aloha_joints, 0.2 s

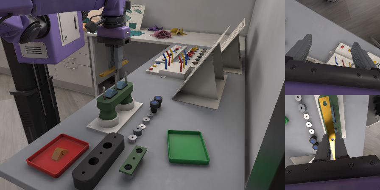R joints 141 72 53 126 -35 -111 14, 394 -277 1050, 0 0 -100, -95 31 0, 16. L joints 142 40 68 123 100 99 -138, 345 99 1114, 0 0 -100, 0 100 0, 94. Torso joints 747. Base. Camera 546 -909 1269, -8 89 -46, 99 10 2
[2.485, 0.698, 1.192, 2.154, 1.744, 1.734, -2.401, 1.00, 2.461, 1.252, 0.924, 2.198, -0.613, -1.944, 0.245, 0.17, 0.747, 0.000, 0.000, 0.000]

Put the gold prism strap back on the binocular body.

[2.486, 0.699, 1.191, 2.155, 1.743, 1.734, -2.402, 1.00, 2.458, 1.255, 0.922, 2.199, -0.619, -1.942, 0.243, 0.10, 0.747, 0.000, 0.000, 0.000]
